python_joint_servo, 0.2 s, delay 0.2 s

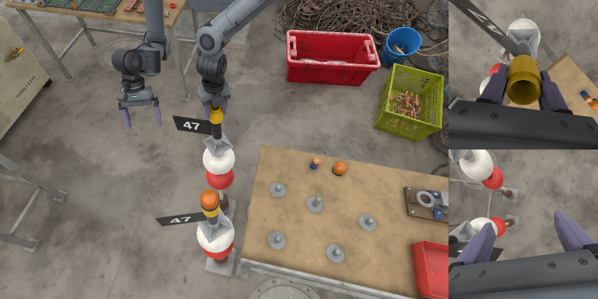R joints -8 10 -2 134 44 -104 140, 410 -300 1110, 43 5 -90, 10 -100 0, 94. L joints 116 -10 -127 106 -44 15 -138, 364 -55 1110, 0 0 -100, -34 94 0, 49. Torso joints 612. Base. Camera 932 -14 1808, -51 -1 -86, 0 100 -1
right.servo_j([-0.133, 0.169, -0.039, 2.337, 0.760, -1.811, 2.437])
right.gripper.move(0.094)
left.servo_j([2.032, -0.166, -2.224, 1.846, -0.760, 0.261, -2.404])
left.gripper.move(0.049)
torso.move(0.612)
base.move(0.000, 0.000, 0.000)

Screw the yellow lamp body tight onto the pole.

left.servo_j([2.102, -0.216, -2.291, 1.858, -0.645, 0.295, -2.948])
left.gripper.move(0.064)
